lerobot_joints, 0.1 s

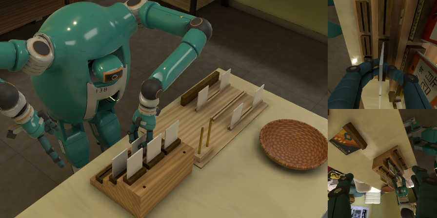R joints 71 119 -56 111 136 -69 -144, 379 -391 1094, 22 42 -88, -89 45 -1, 126, tips 0 -75 146, 12 74 147, -12 74 147. L joints 111 30 -94 96 -78 59 90, 409 -85 916, -2 -21 -98, 100 9 -4, 0, tips 0 7 145, 12 -8 146, -12 -8 146. Torso joints 467. Base. Camera 1231 -852 2025, -52 56 -64, 70 71 5
{"right_j1.pos": 71.1, "right_j2.pos": 119.2, "right_j3.pos": -55.7, "right_j4.pos": 110.6, "right_j5.pos": 135.8, "right_j6.pos": -69.4, "right_j7.pos": -143.9, "right_grip.pos": 100, "right_thumb_x.pos": 0.0, "right_thumb_y.pos": -74.9, "right_thumb_z.pos": 145.6, "right_index_x.pos": 11.5, "right_index_y.pos": 73.7, "right_index_z.pos": 146.7, "right_middle_x.pos": -11.5, "right_middle_y.pos": 73.7, "right_middle_z.pos": 146.7, "left_j1.pos": 111.0, "left_j2.pos": 30.0, "left_j3.pos": -93.9, "left_j4.pos": 95.5, "left_j5.pos": -77.7, "left_j6.pos": 58.7, "left_j7.pos": 90.0, "left_grip.pos": 0, "left_thumb_x.pos": 0.0, "left_thumb_y.pos": 6.6, "left_thumb_z.pos": 144.6, "left_index_x.pos": 11.5, "left_index_y.pos": -8.5, "left_index_z.pos": 145.7, "left_middle_x.pos": -11.5, "left_middle_y.pos": -8.3, "left_middle_z.pos": 146.0, "t1.pos": 467.5, "forward.pos": 0.0, "left.pos": 0.0, "turn_left.pos": 0.0}

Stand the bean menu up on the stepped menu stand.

{"right_j1.pos": 71.2, "right_j2.pos": 119.2, "right_j3.pos": -55.7, "right_j4.pos": 110.6, "right_j5.pos": 135.8, "right_j6.pos": -69.4, "right_j7.pos": -143.9, "right_grip.pos": 100, "right_thumb_x.pos": 0.0, "right_thumb_y.pos": -74.9, "right_thumb_z.pos": 145.6, "right_index_x.pos": 11.5, "right_index_y.pos": 73.6, "right_index_z.pos": 146.8, "right_middle_x.pos": -11.5, "right_middle_y.pos": 73.6, "right_middle_z.pos": 146.8, "left_j1.pos": 110.8, "left_j2.pos": 30.0, "left_j3.pos": -94.1, "left_j4.pos": 95.6, "left_j5.pos": -78.0, "left_j6.pos": 58.5, "left_j7.pos": 90.1, "left_grip.pos": 0, "left_thumb_x.pos": 0.0, "left_thumb_y.pos": -14.8, "left_thumb_z.pos": 132.1, "left_index_x.pos": 11.5, "left_index_y.pos": 10.5, "left_index_z.pos": 136.7, "left_middle_x.pos": -11.5, "left_middle_y.pos": 10.2, "left_middle_z.pos": 137.1, "t1.pos": 467.4, "forward.pos": 0.0, "left.pos": 0.0, "turn_left.pos": 0.0}
